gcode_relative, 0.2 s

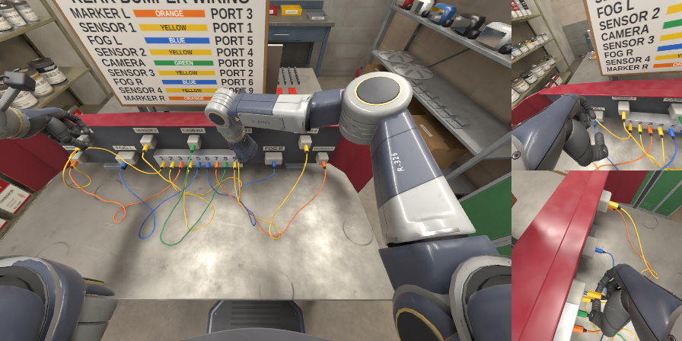R 554 63 966, 36 42 -84, -16 -85 -49, 2, tips 16 34 106, 18 58 108, 6 45 62, -10 43 56, -22 42 51. L 472 447 1104, 19 -33 -93, -87 -50 0, 15, tips 18 -26 106, 17 -69 107, 6 -44 74, -10 -41 66, -22 -40 59. Base. Head 0 52. Camera 108 2 1435, 61 0 -79, 0 -100 0

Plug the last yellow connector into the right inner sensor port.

T1 G91 G1 X6.6 Y1.4 Z0.3 A0.0 B0.0 C0.0 S0.0
T1 M100 (thumb) 0.9 3.2 -1.7
T1 M100 (index) 0.6 -2.9 -2.3
T2 G91 G1 X-0.4 Y-0.1 Z0.2
